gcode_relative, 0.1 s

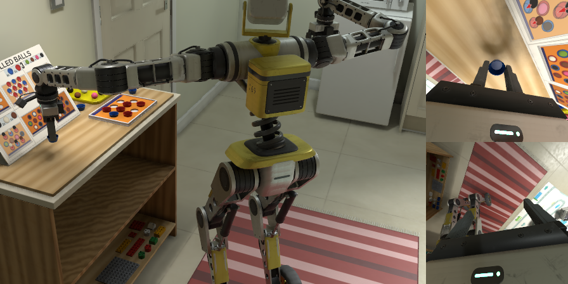R 279 -395 244, 0 0 -100, 0 -100 0, 110. L 210 675 82, 0 1 -100, 100 1 0, 34. Base. Camera -1310 759 851, 80 -35 -48, -38 -92 4

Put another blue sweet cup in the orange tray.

T2 G91 G1 X16.9 Y-14.1 Z0.0 A-0.3 B0.2 C-1.1 S32.3
